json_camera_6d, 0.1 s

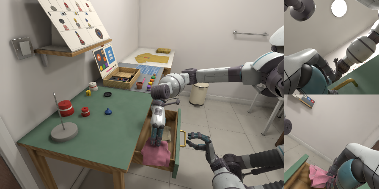R 71 228 732, -10 97 20, -21 18 -96, 0, tips 21 47 154, 30 67 155, 6 66 156. L 274 259 868, -95 -29 9, -20 83 51, 26, tips 21 -35 153, 30 -82 155, 6 -81 154. Base. Camera 1359, 3 -87 -49
{"right": {"position": [0.071, 0.228, 0.732], "rotation": [0.972, 0.141, -0.189, -0.212, 0.176, -0.961], "gripper": 0.000, "thumb": [0.021, 0.047, 0.154], "index": [0.030, 0.067, 0.155], "middle": [0.006, 0.066, 0.156]}, "left": {"position": [0.274, 0.259, 0.868], "rotation": [0.227, -0.470, 0.853, -0.204, 0.834, 0.513], "gripper": 0.026, "thumb": [0.021, -0.035, 0.153], "index": [0.030, -0.082, 0.155], "middle": [0.006, -0.081, 0.154]}, "base": [0.000, 0.000, 0.000]}

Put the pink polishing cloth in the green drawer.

{"right": {"position": [0.075, 0.237, 0.760], "rotation": [0.972, 0.133, -0.194, -0.215, 0.166, -0.962], "gripper": 0.000, "thumb": [0.023, 0.064, 0.149], "index": [0.030, 0.057, 0.152], "middle": [0.006, 0.060, 0.152]}, "left": {"position": [0.274, 0.259, 0.868], "rotation": [0.226, -0.470, 0.853, -0.204, 0.834, 0.513], "gripper": 0.026, "thumb": [0.022, -0.035, 0.153], "index": [0.030, -0.082, 0.154], "middle": [0.006, -0.082, 0.154]}, "base": [0.000, 0.000, 0.000]}
